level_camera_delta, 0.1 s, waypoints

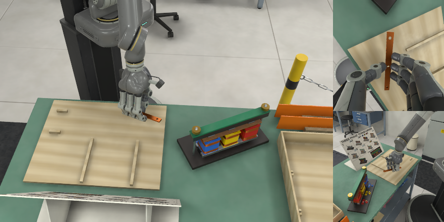R -89 918 814, 3 98 -21, -51 -16 -84, 10, tips 0 -18 175, 30 15 178, 0 15 178, -30 15 178. Base. Camera 1795, 1 75 66, 100 -1 0

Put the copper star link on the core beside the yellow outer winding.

R570500500492467503490t500526487i500485494m500484493r500485494 B500500500
